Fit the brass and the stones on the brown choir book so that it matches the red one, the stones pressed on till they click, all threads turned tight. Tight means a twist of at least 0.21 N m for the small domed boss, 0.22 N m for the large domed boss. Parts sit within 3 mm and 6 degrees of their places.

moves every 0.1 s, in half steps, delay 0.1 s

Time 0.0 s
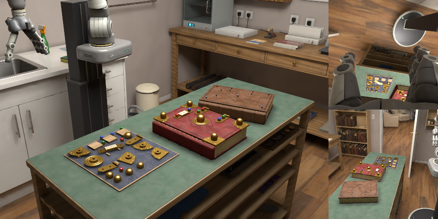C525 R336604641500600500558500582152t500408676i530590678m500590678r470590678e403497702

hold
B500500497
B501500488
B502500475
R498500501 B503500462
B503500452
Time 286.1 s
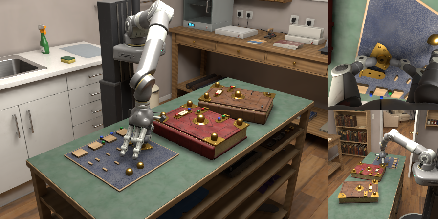C525 R476682559498600494459493409031t500472658i530624657m500526660r470619662e496560645

Rt500505500m500495500
hold
Rt500503500m500495500
Rt500503500m500495500
Rt500503500m500495500
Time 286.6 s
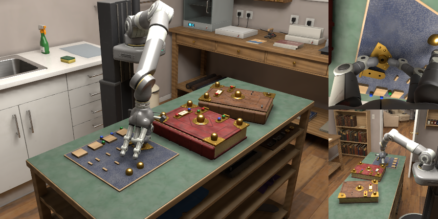C525 R476682559498600494459493409021t500476658i530624657m500520660r470619662e496560645

Rt500504500m500495500
Rt500499500m500499500
Rt500503497i500497502m500493496r500504496
Rt500507495i500493506m500487492r500501500
R500498500t500510494i500493506m500483490r500497503
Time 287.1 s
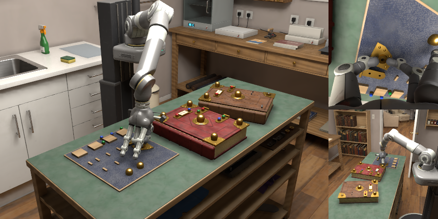C525 R476682559498600494459493409017t500477658i530622659m500518660r470618662e496560645

R500488500i500492506m500484491r500494505
R500476500t500511495i500492506m500483491r500492506
R505460502500496500500i500492506r500493505
R513444506500492500500i500492505m500483491
R528434513500480500500t500512494i500492505r500499501
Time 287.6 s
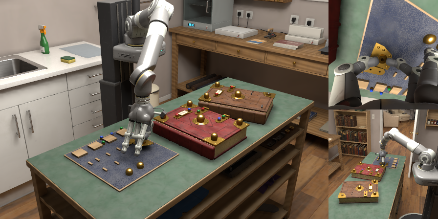C525 R477675559498600493461493408016t500477659i530611668m500517660r470608670e496557646

R547432524502466499500i500492505
R570440534502450499500i500492504
R587454541503438501500
R595470545503434501500
R598482548503432501500i500495502
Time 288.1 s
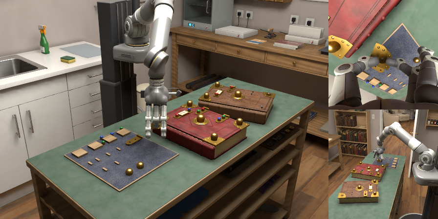C525 R494660568500600494504494400016t500478659i530599674m500517660r470608670e499541656

R598488548503430501500
R600488547503428501500
R600488547502430499500
R600488547502430499500
R597488546503430501500e523494522
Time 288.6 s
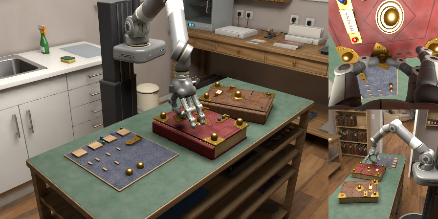C525 R522657581503600496566495425016t500478659i530595676m500517660r470608670e504533664

R600488547503430501500
R600490547503430501500
R597490546503430501500
R598490548501430502500
R600488547500430500500
